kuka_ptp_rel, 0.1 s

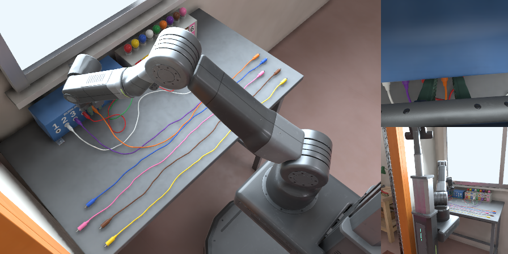R joints -27 60 58 -6 53 30, 704 240 849, 17 0 -99, 0 -100 0, 25. Torso joints 443. Base. Camera -32 518 1847, 38 -38 -84, -71 -71 0

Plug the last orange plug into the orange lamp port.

PTP_REL {A1 0.27, A2 -1.34, A3 1.20, A4 -0.31, A5 0.33, A6 1.93}
